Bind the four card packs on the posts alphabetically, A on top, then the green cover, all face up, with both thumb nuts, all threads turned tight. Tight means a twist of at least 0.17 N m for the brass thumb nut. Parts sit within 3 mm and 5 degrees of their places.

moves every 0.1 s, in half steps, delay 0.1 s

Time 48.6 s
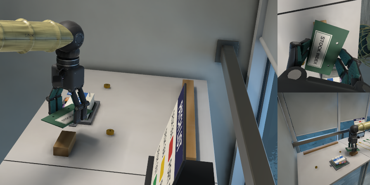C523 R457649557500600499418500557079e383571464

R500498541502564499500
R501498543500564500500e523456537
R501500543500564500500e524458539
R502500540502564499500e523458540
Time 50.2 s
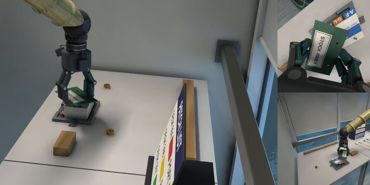C523 R459650593500600500585500553079e399529509

R502504545502564499500e504458580
R502508547502562499500e505460582
R502510547502558499500e508466583
R502514540499544498500e510478570
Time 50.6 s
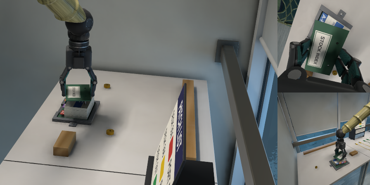C523 R459651603500600500600500508079e400520527

R502518531500528500500e514488552
R501512518502514499500e509496527
Re501498506
hold
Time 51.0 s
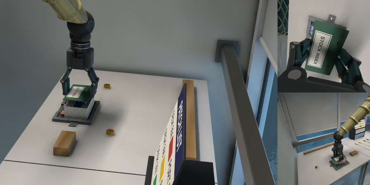C523 R460654609500600500599500489079e403517539

hold
R500502500
R501504497
R504506495
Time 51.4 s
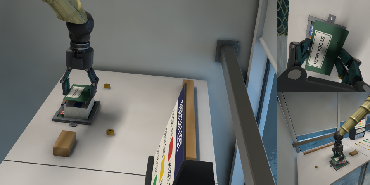C523 R459654608500600500599500489079e402517539

R504506495
R503508498
R500508500
R500508500
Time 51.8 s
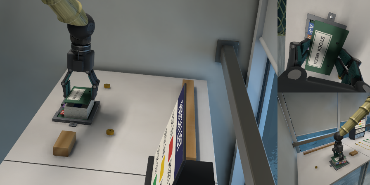C523 R460656608500600500599500489079e403517539

R500506500
R498506501
R498510501
R500510500
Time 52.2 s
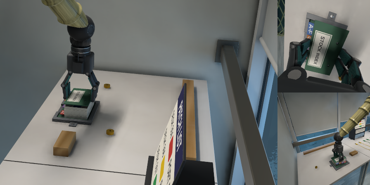C523 R460657607500600500599500489079e404517540

R500508500
R500508500
R500506500500500500513
hold
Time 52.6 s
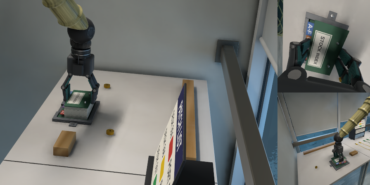C523 R460659607500600500599500489079e406518540

hold
hold
R498498501
hold
